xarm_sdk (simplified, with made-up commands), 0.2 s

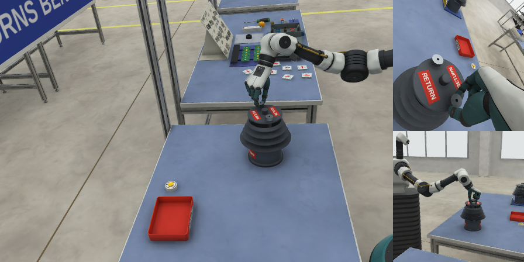R 531 -565 224, 0 0 -100, 94 34 0, 11, tips 16 29 124, 15 66 125, 6 45 63, -10 43 55, -22 42 51. Base. Camera 1222 419 923, -32 -77 -56, -88 46 -12
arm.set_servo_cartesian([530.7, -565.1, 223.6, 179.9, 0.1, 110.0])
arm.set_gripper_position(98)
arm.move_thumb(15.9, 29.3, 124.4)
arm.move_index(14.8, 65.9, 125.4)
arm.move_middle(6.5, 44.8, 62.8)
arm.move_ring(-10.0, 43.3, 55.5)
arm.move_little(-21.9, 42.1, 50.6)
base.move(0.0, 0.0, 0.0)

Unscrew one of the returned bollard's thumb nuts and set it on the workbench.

arm.set_servo_cartesian([530.4, -565.0, 223.5, 179.9, 0.1, 105.5])
arm.set_gripper_position(0)
arm.move_thumb(15.9, 30.3, 124.4)
arm.move_index(14.8, 63.9, 125.4)
arm.move_middle(6.5, 44.9, 62.9)
arm.move_ring(-10.1, 43.6, 55.3)
arm.move_little(-21.5, 42.1, 50.5)
base.move(0.0, -0.1, 0.0)
